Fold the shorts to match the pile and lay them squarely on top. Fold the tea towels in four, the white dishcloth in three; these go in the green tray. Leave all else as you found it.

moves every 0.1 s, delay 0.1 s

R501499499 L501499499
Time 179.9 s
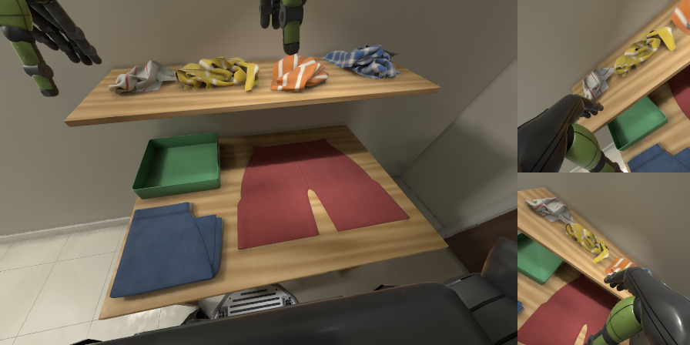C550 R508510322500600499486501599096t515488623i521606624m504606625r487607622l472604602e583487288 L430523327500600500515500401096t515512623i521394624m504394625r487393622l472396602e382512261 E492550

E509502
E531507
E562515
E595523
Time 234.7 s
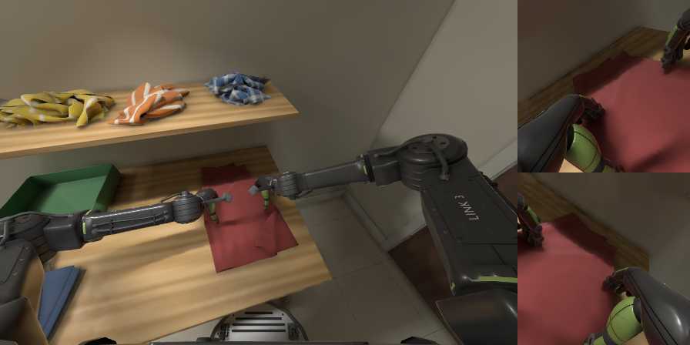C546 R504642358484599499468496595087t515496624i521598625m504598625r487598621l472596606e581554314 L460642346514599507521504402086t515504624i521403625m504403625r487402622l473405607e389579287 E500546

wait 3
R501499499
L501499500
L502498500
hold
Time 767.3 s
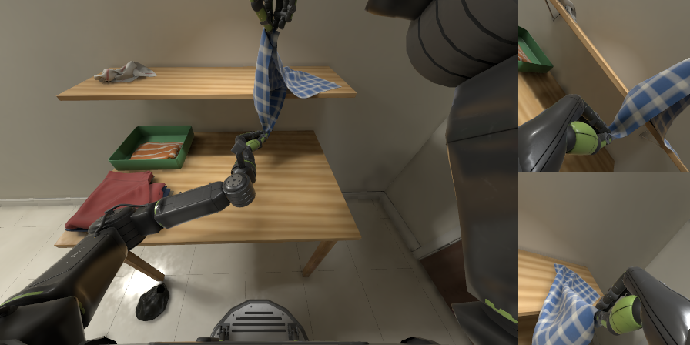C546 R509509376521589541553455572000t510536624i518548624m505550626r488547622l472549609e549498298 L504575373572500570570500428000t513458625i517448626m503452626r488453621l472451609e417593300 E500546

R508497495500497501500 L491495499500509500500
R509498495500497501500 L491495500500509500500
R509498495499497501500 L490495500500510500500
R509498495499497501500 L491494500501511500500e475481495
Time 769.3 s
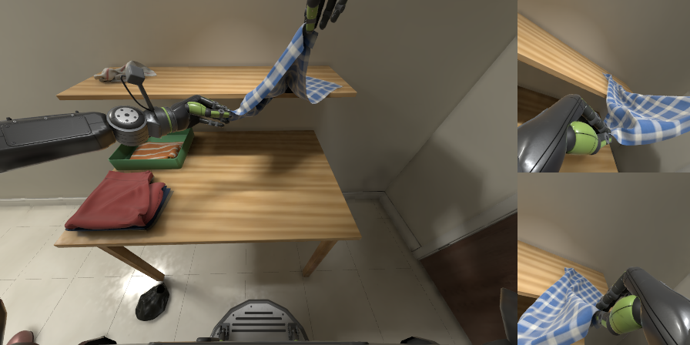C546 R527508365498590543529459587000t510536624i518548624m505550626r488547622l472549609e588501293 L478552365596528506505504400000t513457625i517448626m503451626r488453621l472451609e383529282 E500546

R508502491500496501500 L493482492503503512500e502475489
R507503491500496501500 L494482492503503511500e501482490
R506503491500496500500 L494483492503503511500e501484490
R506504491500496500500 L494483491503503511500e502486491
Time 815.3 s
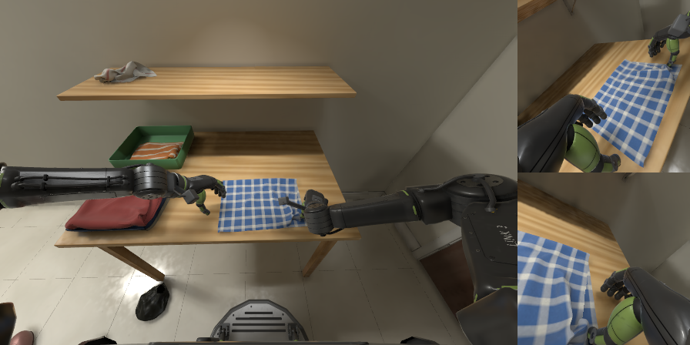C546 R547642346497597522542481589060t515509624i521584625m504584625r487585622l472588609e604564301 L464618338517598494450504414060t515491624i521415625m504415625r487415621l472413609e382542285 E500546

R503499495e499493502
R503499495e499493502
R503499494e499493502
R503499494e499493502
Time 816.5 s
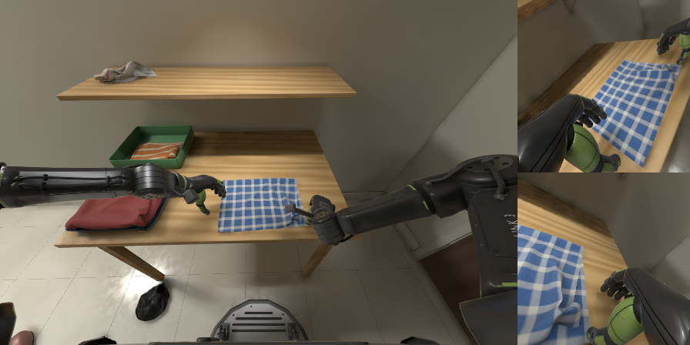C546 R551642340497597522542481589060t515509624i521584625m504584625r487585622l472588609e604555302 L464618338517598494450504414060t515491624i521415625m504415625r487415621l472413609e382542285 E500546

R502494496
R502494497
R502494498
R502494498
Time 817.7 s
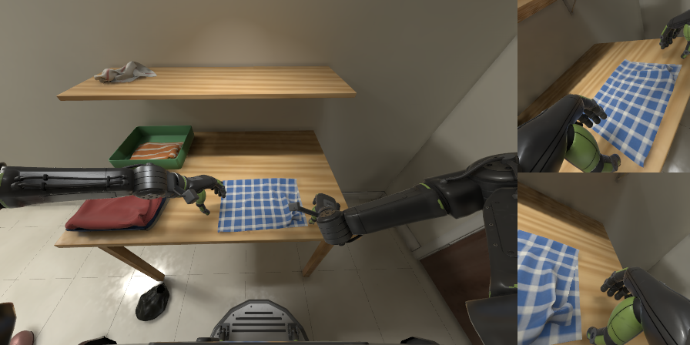C546 R551635338496598521544483588060t515509624i521584625m504584625r487585622l472588609e606552301 L464618338517598494450503414060t515491624i521415625m504415625r487415621l472413609e382542285 E500546

R489471492495510504500
R489471492495509505500
R488471492495509505500
R489473492495509504500e494485504
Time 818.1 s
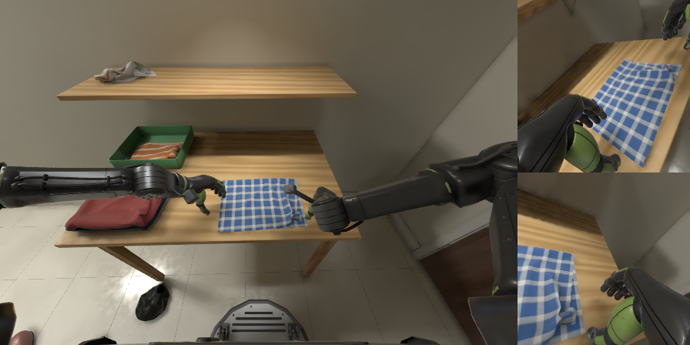C546 R547624335492598516557492582060t515509624i521584625m504584625r487585622l472588609e605547302 L464618338517598494450504414060t515491624i521415625m504415625r487415621l472413609e382542285 E500546

R494484495497505502500e494489503
R498494498499502501500
hold
hold
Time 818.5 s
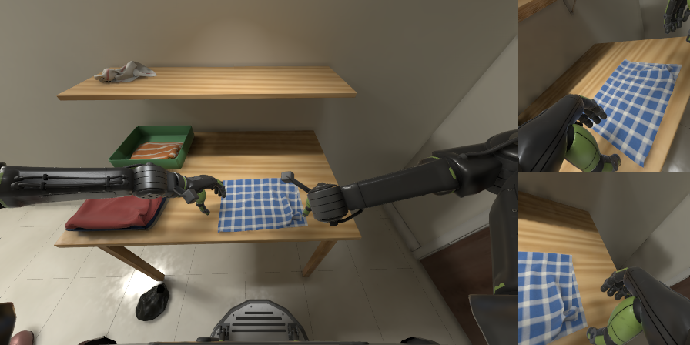C546 R544618334490599512562497578060t515509624i521584625m504584625r487585622l472588609e603543303 L464618338517598494450504414060t515491624i521415625m504415625r487415621l472413609e382542285 E500546

hold
hold
B503500500
B513501500
B527501499
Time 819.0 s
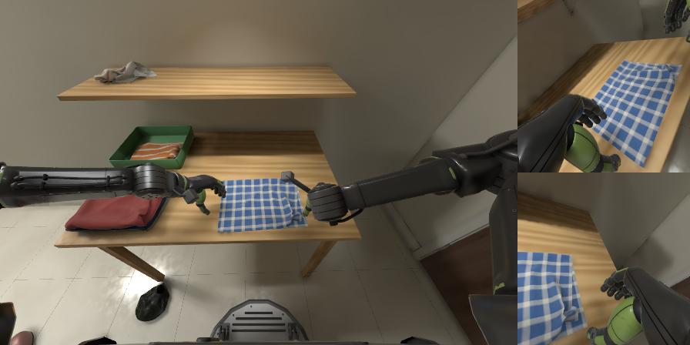C545 R544618334490599513562496578060t515509624i521584625m504584625r487585622l472588609e603543305 L464617338517598495450504414060t515491624i521415625m504415625r487415621l472413609e382542287 E500546

B538501498
B544502498
B544502499
B539502499
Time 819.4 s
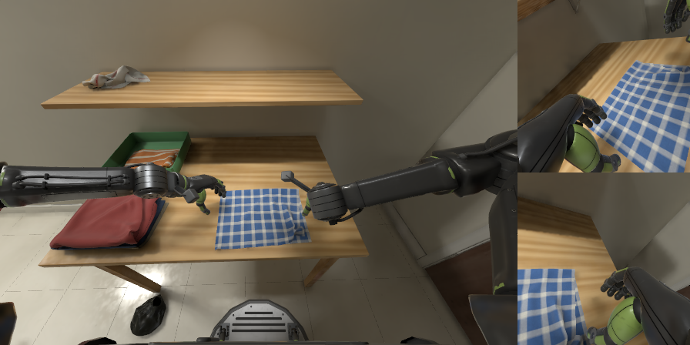C546 R544618333490599512562497578060t515509624i521584625m504584625r487585622l472588609e603543302 L464618337517598494450503414060t515491624i521415625m504415625r487415621l472413609e382542285 E500546

B528501499
B514501499
R501497495
hold
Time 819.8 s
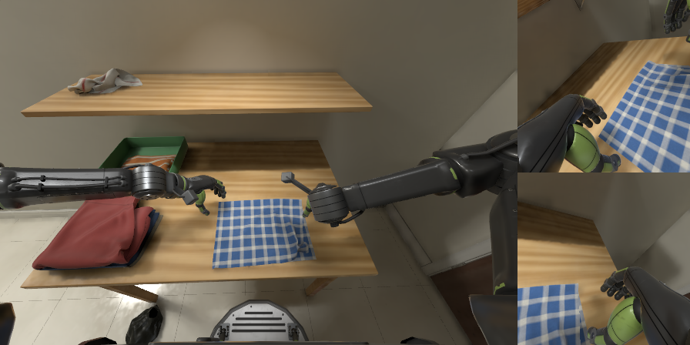C546 R544618332490599512562497578060t515509624i521584625m504584625r487585622l472588609e603543301 L464618336517598494450503414060t515491624i521415625m504415625r487415621l472413609e381542283 E500546

hold
hold
hold
hold
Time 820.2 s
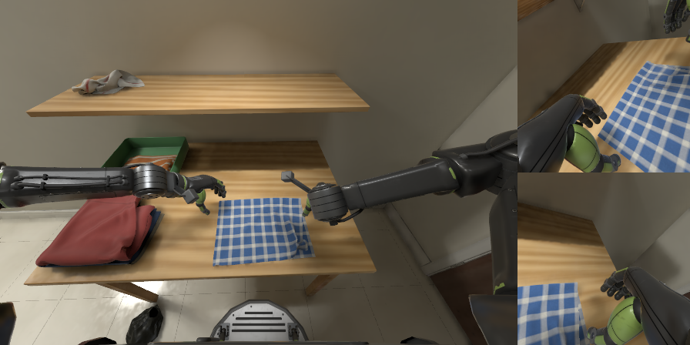C546 R544618334490599512562497578060t515509624i521584625m504584625r487585622l472588609e603543303 L464618338517598494450503414060t515491624i521415625m504415625r487415621l472413609e382542286 E500546

hold
hold
hold
R499499498500501500500 L502499500500501500500
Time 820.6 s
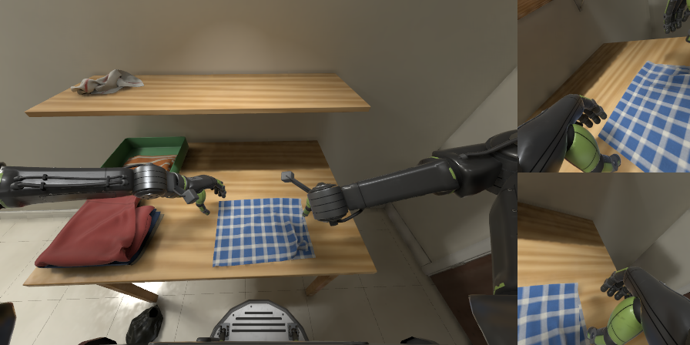C546 R544618334490599512562497578060t515509624i521584625m504584625r487585622l472588609e603543303 L464618338517598494450504414060t515491624i521415625m504415625r487415621l472413609e382542285 E500546

R490500489500504500500 L511500506500505500500
R480501480500507500500 L520500512500509501500e518498522
R476502476500509501500 L524501514500511501500e520500524
R475503475499510501500e462504521 L524502513500513500500
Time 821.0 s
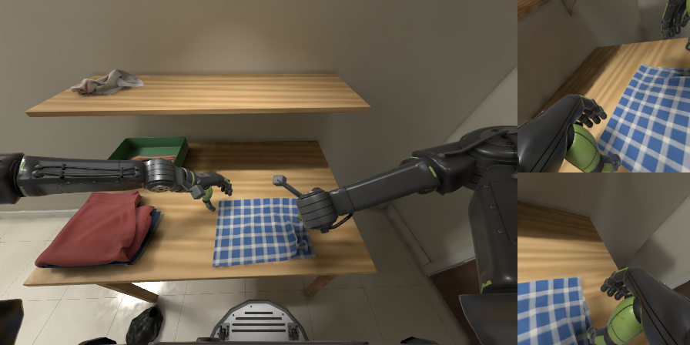C546 R537619327490599513569497572060t515509624i521584625m504584625r487585622l472588609e594546309 L471619342515599492440502420060t515491624i521415625m504415625r487415621l472413609e388541293 E500546

R474504475499511500500e453498521 L525503513501514500500
R475505475500512500500e448494518 L526505514501514501500
R475507476500513501500e449493514 L526508513500515501500
R475508479499513501500e452502509 L526508512500516500500
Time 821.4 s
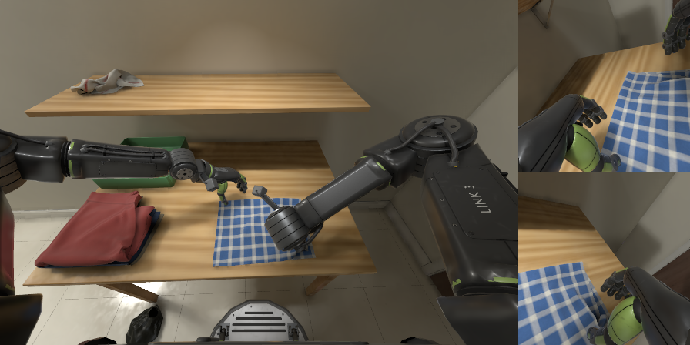C546 R525621316492599515581498558060t515509624i521584625m504584625r487585622l472588609e572544317 L483621348512599489423502436060t515491624i521415625m504415625r487415621l472413609e400541303 E500546

R476511481499513501500 L524511510500516501500
R477512483499513501500e463514503 L523512509501517501500
R479513487499513501500e465507501 L522512506501517500500
R482513491500513501500 L520513504501516500500
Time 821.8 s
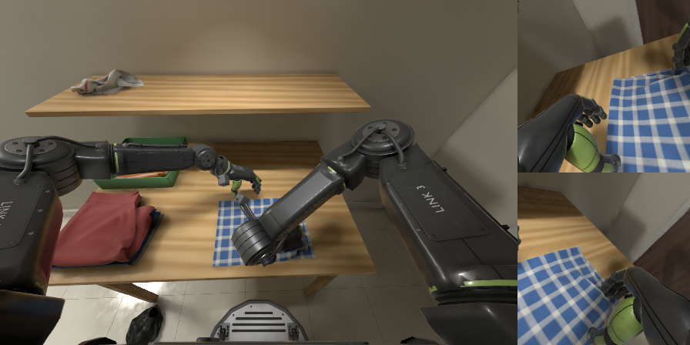C546 R515627309494599515591499540060t515509624i521584625m504584625r487585622l472588609e554549319 L493627352507599486410500457060t515491624i521415625m504415625r487415621l472413609e409553310 E500546

R484514495500513501500e484522499 L517514502501515501500
R487516498499513501500e492531498 L515515500500515501500
R490518499500513501500e496537496 L513518499500514500500
R491521500500512501500e496538494 L511521499501513500500
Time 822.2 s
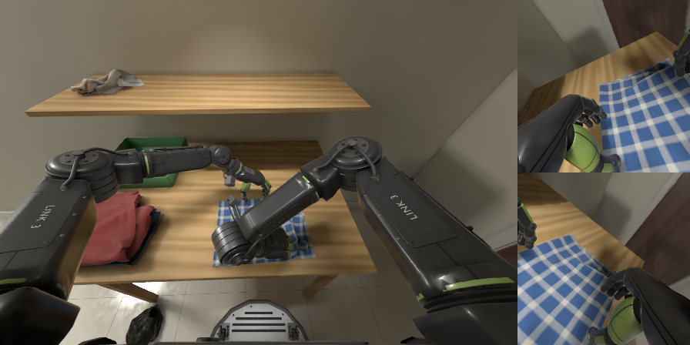C546 R509634308497599515598500521060t515509624i521584625m504584625r487585622l472588609e549561318 L499635353503599484402500479060t515491624i521415625m504415625r487415621l472413609e419563313 E500546

R492523500500512500500e497536493 L509522498501512500500
R493521500500511500500e498532492 L507521497500510499500
R497512500e500518495 L504513498500506500500
R500504499e501506498
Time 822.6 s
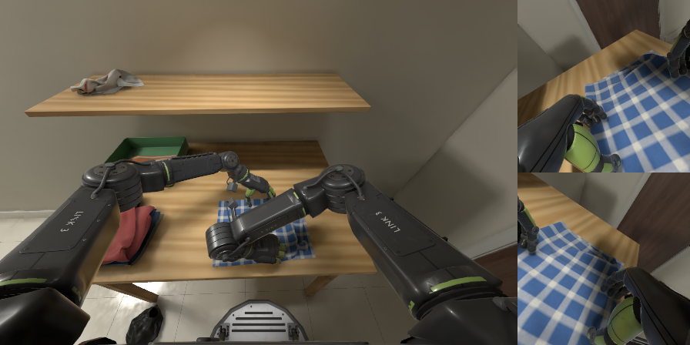C546 R506643308499599515600500506060t515509624i521584625m504584625r487585622l472588609e548574315 L502643352501599484400500494060t515491624i521415625m504415625r487415621l472413609e426570314 E500546

R501500499501500501500
hold
R500499499500500500500
hold
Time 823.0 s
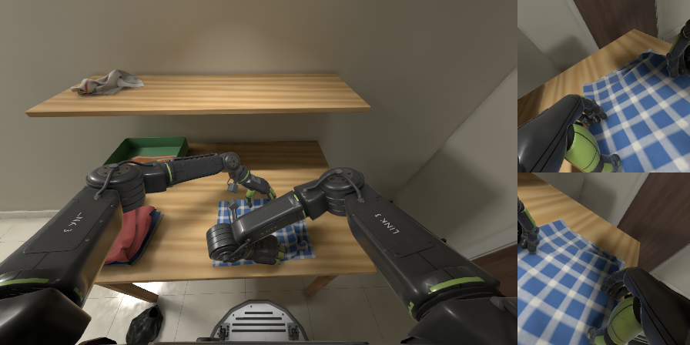C546 R506644308499599516600500506060t515509624i521584625m504584625r487585622l472588609e548575315 L502643352501599484400500494060t515491624i521415625m504415625r487415621l472413609e426570314 E500546

hold
R500500500 L501501499
R498501500 L502502498
R498502499 L502503498
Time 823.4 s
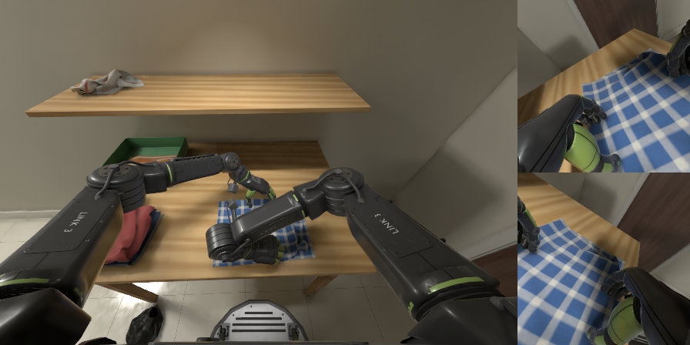C546 R505644309499599516600500506060t515509624i521584625m504584625r487585622l472588609e547575315 L502644352501599484400500494060t515491624i521415625m504415625r487415621l472413609e426571314 E500546

R500502499 L501502498
R501502500 L501502499
R501501500 L501503499
R500501500 L500503498
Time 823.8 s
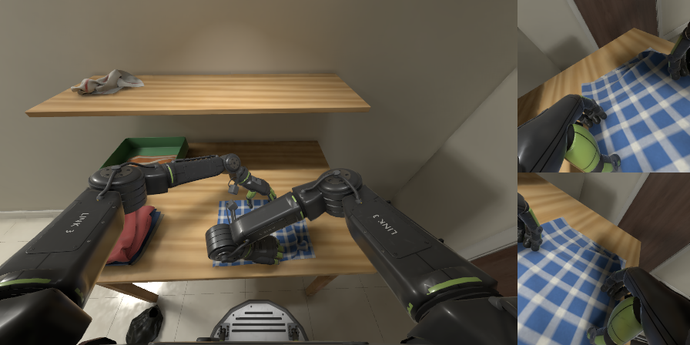C546 R505645309499599516600500506060t515509624i521584625m504584625r487585622l472588609e547575315 L503645352501599484400500494060t515491624i521415625m504416625r487415621l472413609e426572314 E500546

R500502500
hold
L500503498m499499501r501499500
L500504498
Rm500501501 Lm499498501
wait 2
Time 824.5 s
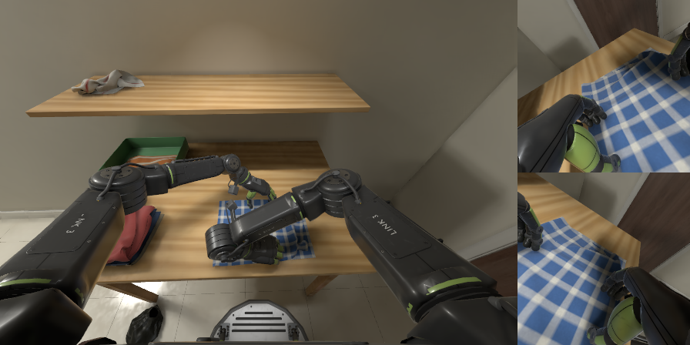C546 R505645309500599515600499506060t515509624i521584625m504584625r487585622l472588609e547575315 L503645352502599485400501494060t515491624i521415625m504416625r488415621l472413609e426572314 E500546

R501502500t500506500i500495500m500495501r500495500l500495500 Lt500494500i500505500m500504501r499505500l500507500
hold
Ri500495500r500495500l500495500 Li500505500m500505501r500505500l500506500
Rt500504500i500495500m500495500r500495500l500495500 Lt500496500i500505500m500505500r500505500l500506500
Rt500504500i500495500r500495500l500495500 Lt500496500i500505500m500505500r500505500l500506500
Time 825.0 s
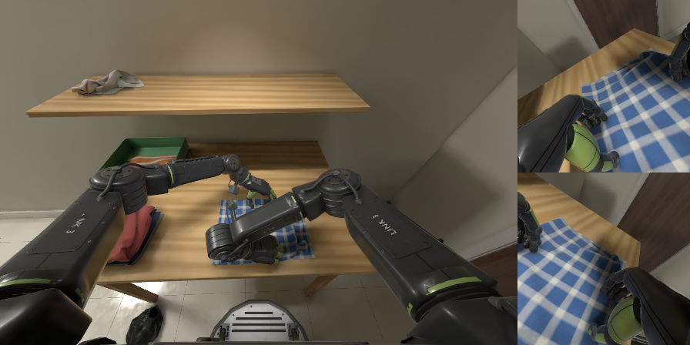C546 R506645309500599515600499506049t515515624i521578625m504581625r487580622l472581609e547575315 L503645352502599485400501494051t515486624i521421625m504419625r488420621l472421609e426572314 E500546

R499501499i500495500m500495500r500495500l500495500 L498503498t500496500i500505500m500505500r500505500l500506500
R499501499t500504500i500495500m500496501r500495500l500495500 Lt500496500i500505500r500505500l500506500
Ri500495500m500496501r500495500l500495500 Lt500496500i500505500m500504501r500505500l500506500
Rt500504500i500496500m500496501r500495500l500495500 L499504499t500496500i500505500m500504501r500505500l500505500
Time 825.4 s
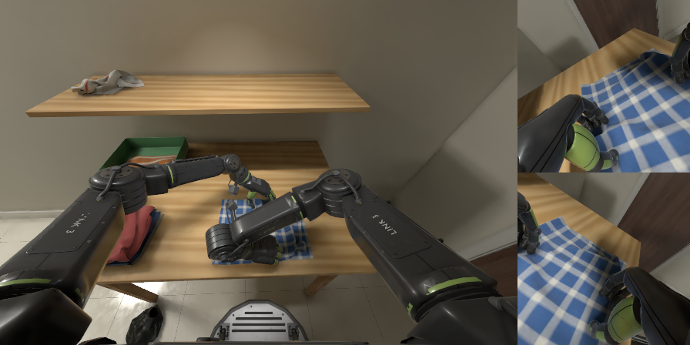C546 R506645309500599516600499506039t515520624i521572625m504576625r487574622l472574609e547575315 L503645352502599484400501494042t515483624i521428625m504424625r487426622l472429609e426572314 E500546

Rt500504500i500495500m500496500r500495500l500495500 Lt500495500i500505500m500504501r500505500l500505500
Rt500504500i500496500m500496500r500495500l500495500 Lt500495500i500505500m500504500r500505500l500505500
Rt500504500i500496500m500496500r500495500l500495500 Lt500495500i500506500m500504500r500505500l501505500
Rt500504500i500496500m500496501r500495500l500495500 Lt499495500i500506500m500504501r500505500l501505500
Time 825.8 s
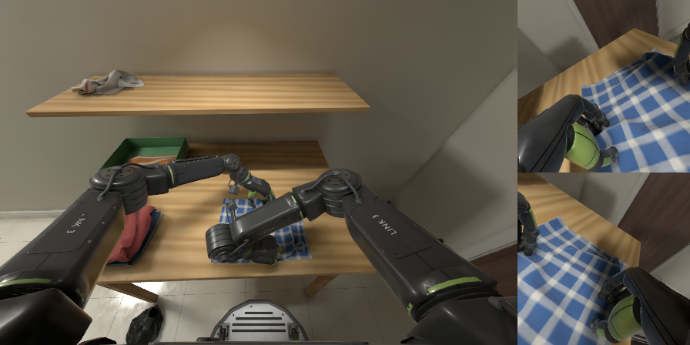C546 R505645309500599516600499506030t515524624i521567625m504572625r488568622l472568609e547575315 L503645352502599485400501494033t516479624i521434626m504428625r488431622l472436609e426572314 E500546

Rt500504500i500496500m500496501r500495500l500495500 L499503498t499495500i500506500m500504501r500505500l500505500
Rt500504500i500495500m500496501r500495500l500495500 Lt499495500i500506500m500504501r500505500l500504500
Rt500504500i500495500m500496500r500495500l500495500 Lt500494500i500506500m500504501r500505500l500504500
R499502500t500504500i500495500m500496500r500495500l501494500 Lt500494500i500506500m500504501r500505500l500505500
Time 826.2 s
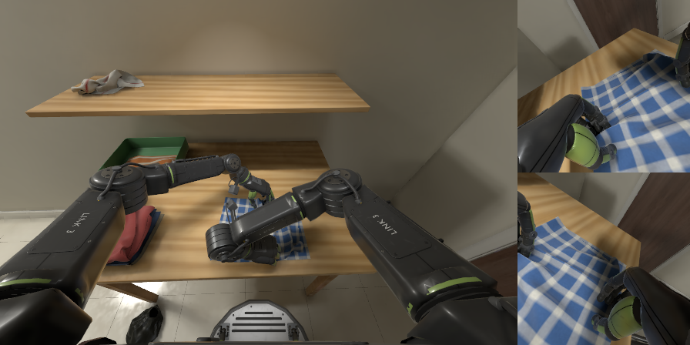C546 R505645309500599516600499506020t515528624i521561625m504566625r488563622l472562609e547575315 L503645352501599485400500494022t515474625i521441626m504433625r488437622l472441609e426572314 E500546

Rt500504500i500495500m500496500r500495500l501494500 Lt500494500i500506500m500504501r500505500
Rt500505500i500495500r500495500l500494500 Lt500494499i500507499m500505500r500506500l500505500
R500502499t499505500i500495500m500497501r500495500l500495500 Lt500493500i500507499m500505500r500506500l500505500
Rt499505500i500495500m500497501r500495500l500495500 Lt500494500i500506499m500505500r500506500l500505500
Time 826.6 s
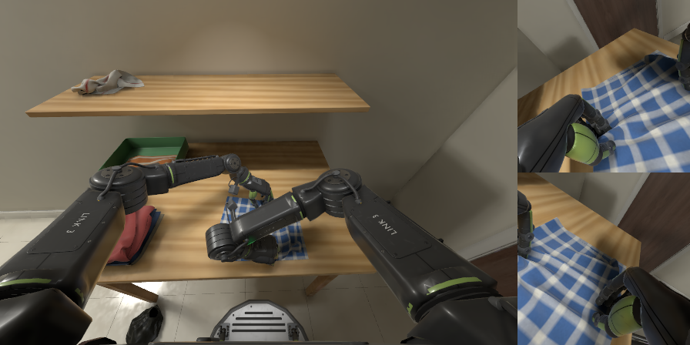C546 R505645309500599516600499506011t516533625i521555626m504563624r488557622l472554609e547575315 L503645352501599485400500494010t516468625i521449626m504439625r488443622l472447609e426572314 E500546

Rt499506500i500495500m500497501r500495500l500494500 Lt499494500i500505499m500504501r500506500l500504500
Rt499506499i500494499m500496500r500495500 Lt499492499m500504500r500506500
Rt499507499i500494498m500496500r500495500 Lt499495499m500505500r500506499
Rt499506500i500496499m500496501r500495500 Lt499497499m500505500r500505499
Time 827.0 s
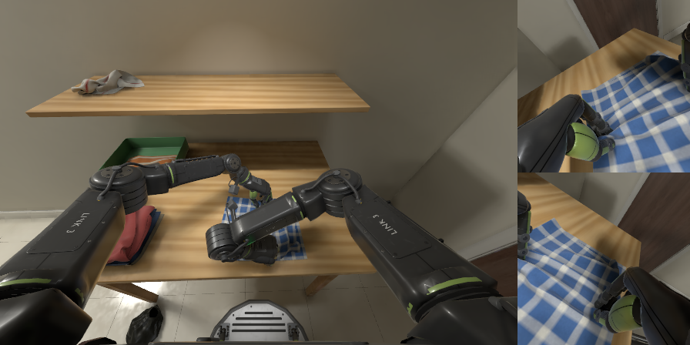C546 R505645309499599516600500506002t515537625i521549625m504559625r488551622l472549609e547575315 L503645352501599485400500494004t516466626i521450625m504444625r488450622l472451609e426572314 E500546

Rm500496501r500496500 Lt499495499i500501500m499500500
Rt500508499m500496500 Lt500484495i499507497m500502498
R499502499t500509499m500501500 Lt502473490i498512495m500504497
Rt501515495i499494498m500497499 L498503499t503466486i498516493m501507497
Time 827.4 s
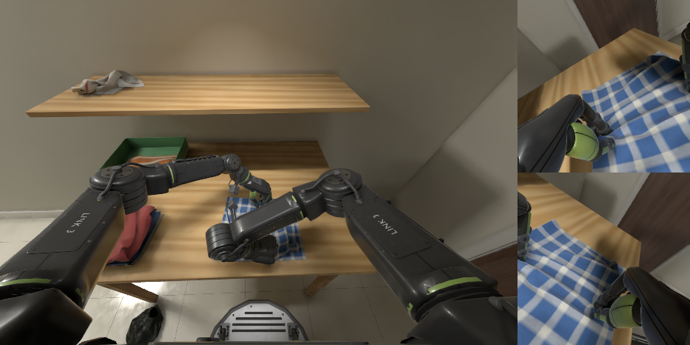C546 R505645309499599516600500506000t515539626i522549625m504556625r488548622l472549609e547575315 L503645352501599484400500494002t516465625i521452625m504445624r488453621l472451609e426572314 E500546

Rt502525490i498488495m500494498 Lt503467486
Rt504534484i497482491m500489496 L499503499
Ri497482492
Rt505530486
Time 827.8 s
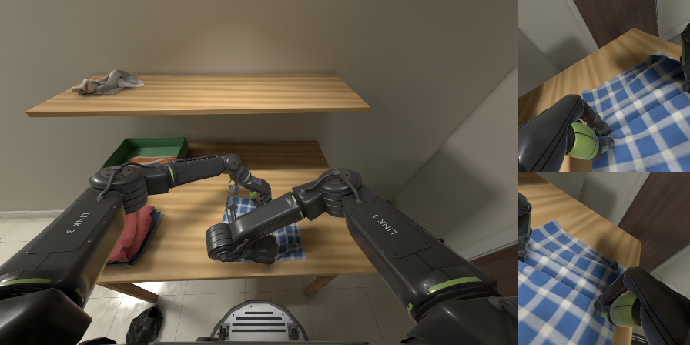C546 R505645309499599516600500506000t513545624i522548625m503555625r488547622l472549609e547575315 L503645352501599484400500494000t515464625i520451625m505448624r488453621l472451609e426572314 E500546

hold
hold
hold
L499504499
hold
L499503499
R500503498
hold
R500502498
hold
hold
hold
hold
L499504499
hold
hold
L499503499
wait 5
L499504499
hold
hold
R500503499
L499503499
hold
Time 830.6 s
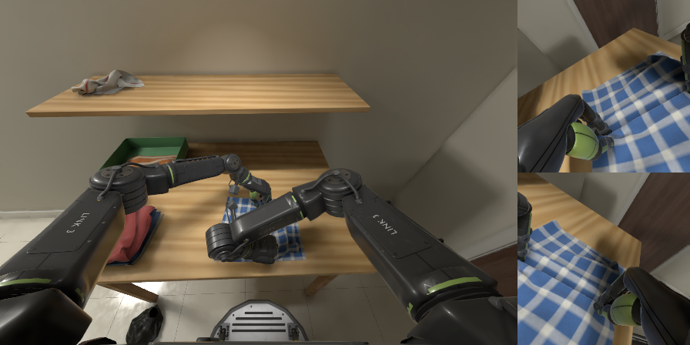C546 R505645309499599516600500506000t512545624i522547625m503555625r488547622l472549609e547575315 L503645352501599484400500494000t515464625i520450625m505448624r488453621l472451609e426572314 E500546

hold
R500498498e501504499 L499499499
R499493498e503504499 L498494499
R500489498e502498501 L499489499
R500486498e500494502 L499486498
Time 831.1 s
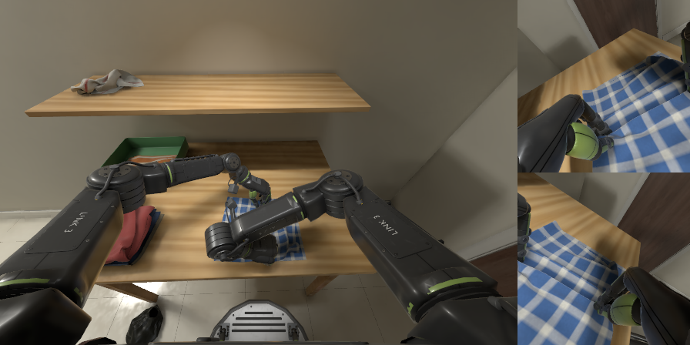C546 R505642309499599515600500506000t512546624i522547625m503555625r488547622l472549609e548575314 L502643352501599484400500494000t514464625i520450625m505447624r488453621l472451609e425570313 E500546

R499485498i497485493e498490503 L499485498
R499485498e497485504 L499484499
R499485498e497487503 L500485499
R500486498e499488503 L500486498
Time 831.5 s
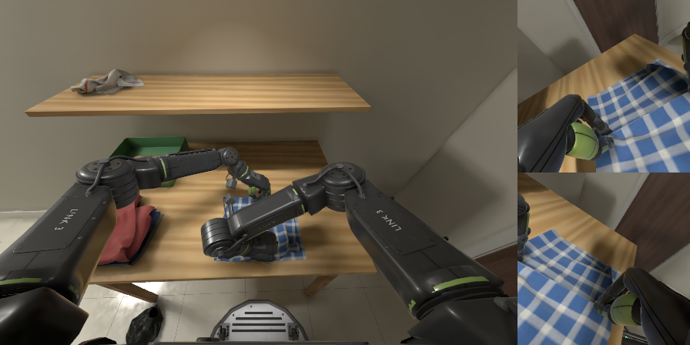C546 R504636308499599516600500506000t512546624i522547625m503555625r488547622l472549609e547570316 L502636352501599484400500494000t514464625i520450625m505447624r488453621l472451609e423566314 E500546

R500487499e499487503 L500487498
R500489499e499490502 L500489499
R500493499 L500493499
hold
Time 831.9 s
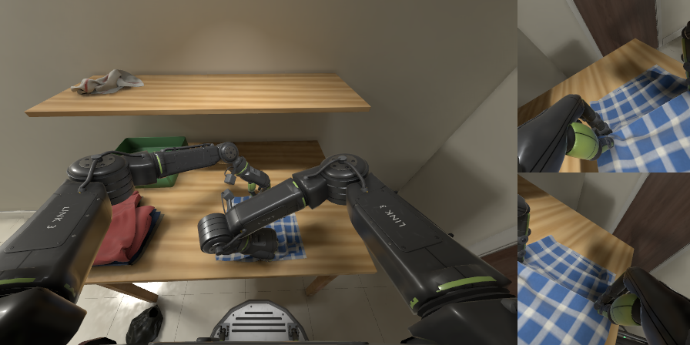C546 R504632308499599516600500506000t512546624i522547625m503555625r488547622l472549609e547566317 L501632351501599484400500494000t514464625i520450625m505447624r488453621l472451609e422564314 E500546

hold
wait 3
L502499499
hold
hold
